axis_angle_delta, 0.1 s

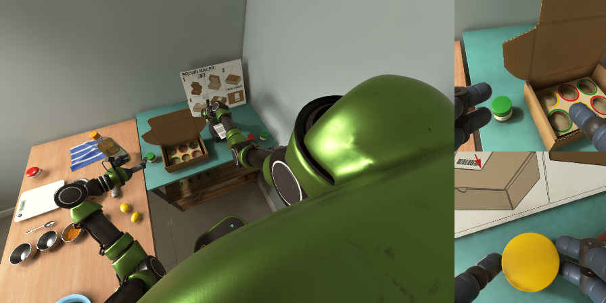R 771 -371 854, 52 -27 -81, -46 -89 0, 44, tips 0 -31 146, 12 30 147, -12 30 146. L 575 108 1052, 68 -54 -50, -62 -79 0, 65, tips 0 42 145, 12 -41 147, -12 -41 147. Base. Camera 89 -39 1654, 41 -29 -87, -58 -81 0

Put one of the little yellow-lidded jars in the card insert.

right position: 0.0 0.0 -0.6; gripper: 2.6; thumb: 0.0 0.9 -0.2; index: 0.0 -0.6 -0.1; middle: 0.0 -0.6 -0.1
left position: 0.0 0.0 0.0; gripper: 6.6; thumb: 0.0 0.1 0.0; index: 0.0 -0.1 0.0; middle: 0.0 -0.1 0.0
